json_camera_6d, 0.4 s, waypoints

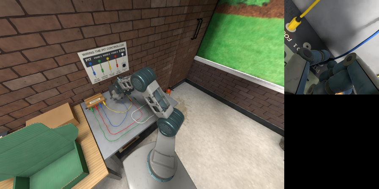R -241 31 922, -28 35 89, -67 60 -45, 1, tips 0 -19 160, -16 0 125, 0 1 149, 23 0 96. Base. Camera 738, 0 -70 -72
{"arm": {"position": [-0.241, 0.031, 0.922], "rotation": [0.689, 0.722, -0.065, -0.667, 0.597, -0.446], "gripper": 0.001, "thumb": [0.000, -0.019, 0.160], "index": [-0.016, 0.000, 0.125], "middle": [0.000, 0.001, 0.149], "ring": [0.023, 0.000, 0.096]}, "base": [0.000, 0.000, 0.000]}

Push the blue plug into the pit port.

{"arm": {"position": [-0.248, 0.024, 0.928], "rotation": [0.687, 0.724, -0.056, -0.666, 0.598, -0.447], "gripper": 0.000, "thumb": [0.000, 0.004, 0.147], "index": [-0.019, 0.000, 0.121], "middle": [0.000, -0.016, 0.136], "ring": [0.024, 0.000, 0.098]}, "base": [0.000, 0.000, 0.000]}
